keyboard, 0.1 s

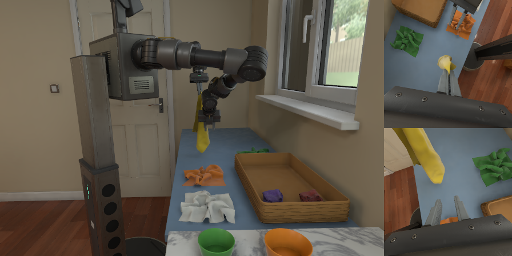R 88 285 1229, 4 82 57, 100 0 -8, 30. L 47 112 1441, 6 94 -33, -98 0 -18, 2. Base. Camera 1299, 0 22 98, 100 2 0

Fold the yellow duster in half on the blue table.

R> a1 f3 w4 i2 L> d4 w1 q1 x2
